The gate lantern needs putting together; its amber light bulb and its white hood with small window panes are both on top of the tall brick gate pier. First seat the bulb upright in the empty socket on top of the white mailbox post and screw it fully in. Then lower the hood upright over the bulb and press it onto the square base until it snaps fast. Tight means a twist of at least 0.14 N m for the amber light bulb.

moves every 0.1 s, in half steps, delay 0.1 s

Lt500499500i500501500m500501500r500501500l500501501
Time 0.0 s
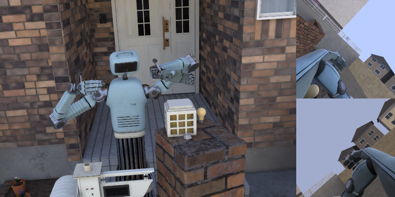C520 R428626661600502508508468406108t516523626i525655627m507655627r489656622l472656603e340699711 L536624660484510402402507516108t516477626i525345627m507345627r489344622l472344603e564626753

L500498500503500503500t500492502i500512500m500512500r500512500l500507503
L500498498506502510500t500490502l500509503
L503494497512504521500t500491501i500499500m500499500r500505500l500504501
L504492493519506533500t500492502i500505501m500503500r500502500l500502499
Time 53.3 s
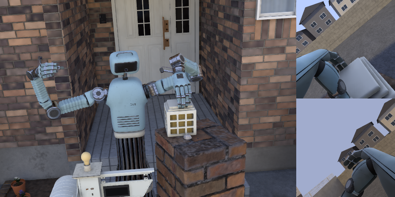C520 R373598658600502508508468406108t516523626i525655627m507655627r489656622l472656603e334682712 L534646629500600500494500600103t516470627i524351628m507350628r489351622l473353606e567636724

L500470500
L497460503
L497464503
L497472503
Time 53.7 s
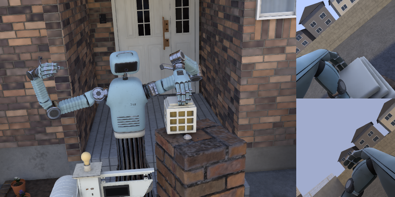C520 R373598658600502508508468406108t516523626i525655627m507655627r489656622l472656603e334682712 L534642628500600500494500600103t516470627i524351628m506350628r489351622l473353606e566634722

L500482502
hold
hold
hold
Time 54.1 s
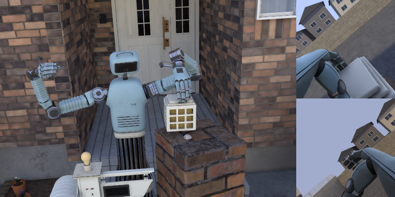C520 R373598658600502508508468406108t516523626i525655627m507655627r489656622l472656603e334682712 L534639628500600500494500600103t516470627i524351628m506350628r489351622l473353606e565633721

L500494502
hold
L494496501
L482496498
L460496495
L434494491i500513502r500505502
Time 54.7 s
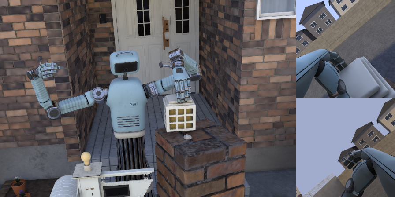C520 R373598658600502508508468406108t516523626i525655627m507655627r489656622l472656603e334682712 L533639628500600500494500600103t516470627i524351628m506350628r489351622l473353606e565633720

L412496488
L397496485e459476454
L389496483e450474448
L389494483e445476444
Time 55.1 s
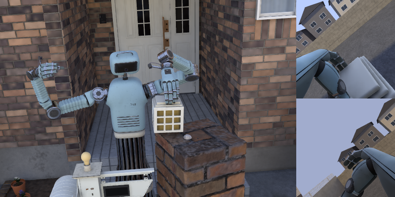C520 R373598658600502508508468406108t516523626i525655627m507655627r489656622l472656603e334682712 L515639625500600500493500600103t516470627i525351627m507350628r489351622l473353606e558630711

L389494483e439476445
L391496483498500500500e432478448
L391496485e427478451
L391498485e422480454
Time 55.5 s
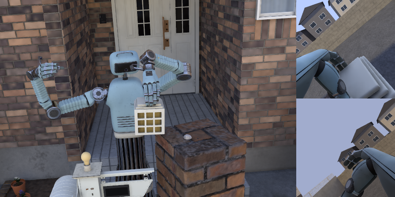C520 R373598658600502508508468406108t516523626i525655627m507655627r489656622l472656603e334682712 L494639621501600500494500600103t516470627i525351627m507350628r489351622l473353606e545624699

L389498483e417482459
L391502483e412486462
L391504483e409490467
L391506483498502500500e406492472
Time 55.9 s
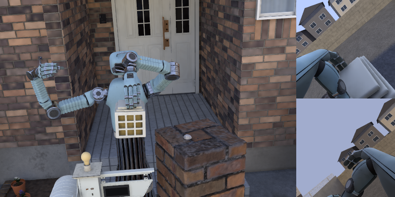C520 R373598658600502508508468406108t516523626i525655627m507655627r489656622l472656603e334682712 L470639617501600500493500600103t516470627i525351627m507350628r489351622l473353606e526621690

L393508484e403496478
L393508484e397500483
L393508484498500500500e392504488
L393508484e386508496
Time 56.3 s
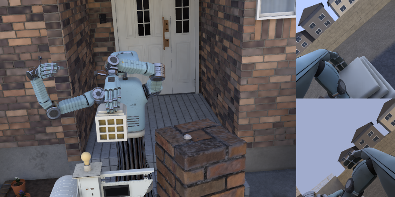C520 R372598658600502508508468406108t516523626i525655627m507655627r489656622l472656603e334682712 L443642613502600500494500600103t516470627i525351627m507350628r489351622l473353606e504620684

L393510484e382514504
L395514484e376522513
L405528484e387532517
L423550487i499513503r500503501e415540513
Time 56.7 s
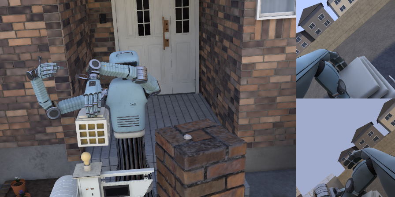C520 R372598658600502508508468406108t516523626i525655627m507655627r489656622l472656603e334682712 L419645609502600500494500600103t516470627i525351627m507350628r489351622l473353606e478623685

L451568491e458540496
L479580495e501536480
L497586497e525530473
L504588499e529530472
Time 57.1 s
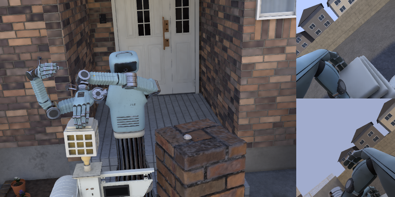C520 R372598658600502508508468406108t516523626i525655627m507655627r489656622l472656603e334682712 L406658607503600499494501600103t516470627i525351627m507350628r489351622l473353606e466632685

L504580501e524530477
L502572502e517528481
L502554502
L503534503
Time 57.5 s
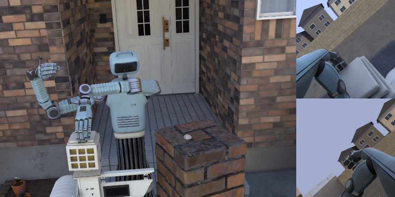C520 R372598658600502508508468406108t516523626i525655627m507655627r489656622l472656603e334682712 L406679606502600499494501600103t516470627i525351627m507350628r489351622l473353606e471639679

L505514503
L504502501
hold
hold
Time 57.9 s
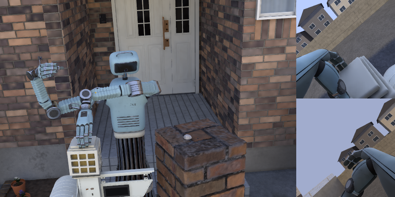C520 R372598658600502508508468406108t516523626i525655627m507655627r489656622l472656603e334682712 L406685606502600499494501600103t516470627i525351627m507350628r489351622l473353606e473641678

hold
hold
hold
L503492505
hold
